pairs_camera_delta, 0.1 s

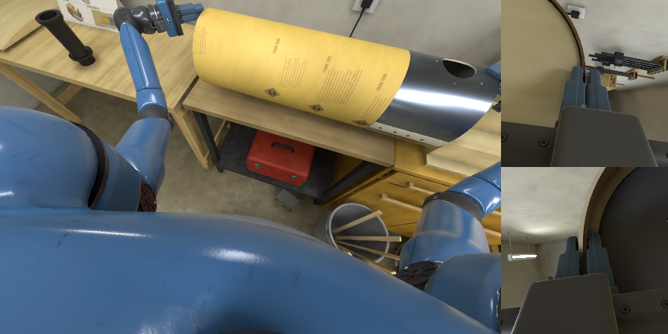R 616 -243 456, -56 -75 35, -1 43 90, 11. L -166 -512 578, 93 -32 16, 1 -43 -90, 6. Base. Camera 1390, 0 -42 -91

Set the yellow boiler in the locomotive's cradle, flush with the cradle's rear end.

R: position x=-4 y=-1 z=-7 rotation rx=+0.6 ry=+0.5 rz=-0.3 grip=-11 | L: position x=+1 y=+0 z=-8 rotation rx=+0.3 ry=+0.8 rz=+0.1 grip=-5 | base forward=-21 left=+17 turn_left=-0.8
